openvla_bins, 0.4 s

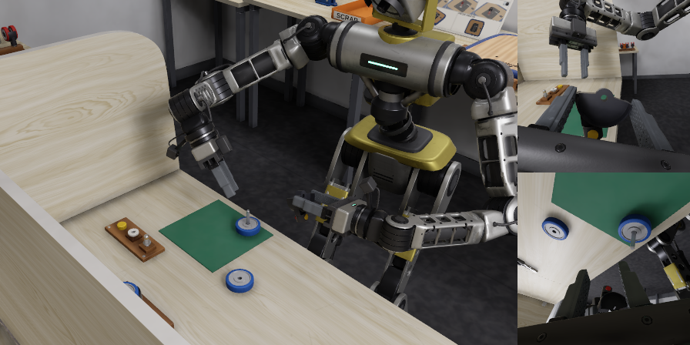R -62 37 1251, 47 87 15, 9 -22 97, 38. L 106 57 1221, -81 -31 49, 55 -13 82, 68. Camera 835, 2 -85 -53

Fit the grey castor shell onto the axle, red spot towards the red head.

66 138 139 144 92 169 88 108 130 136 103 153 83 130
